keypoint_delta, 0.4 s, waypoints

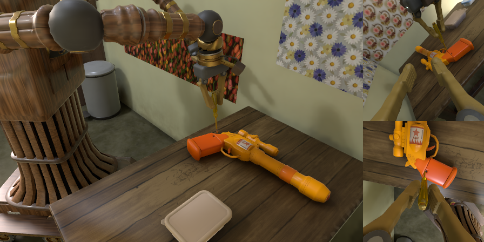R 91 357 634, 14 99 0, -82 11 -56, 12. L 99 317 816, 29 24 -92, -90 41 -18, 28. Camera 521, 0 55 83, 100 1 0

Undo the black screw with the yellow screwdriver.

R497509500489501493505499512 L500500500
